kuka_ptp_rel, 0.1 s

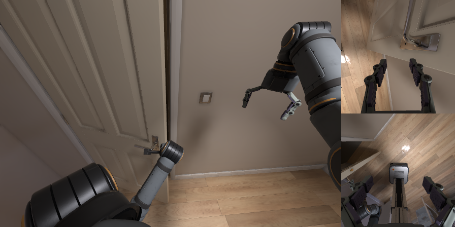R joints 107 -23 11 7 -116 26, 602 29 1337, 0 0 -100, 0 -100 0, 106. L joints -11 3 139 -32 -108 -60, 379 342 1042, 27 53 -80, 63 53 56, 54. Torso joints 824. Camera 121 58 1576, 62 53 -58, 65 -76 0

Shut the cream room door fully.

L: PTP_REL {A1 -1.30, A2 1.44, A3 -0.19, A4 -2.63, A5 0.32, A6 1.09}
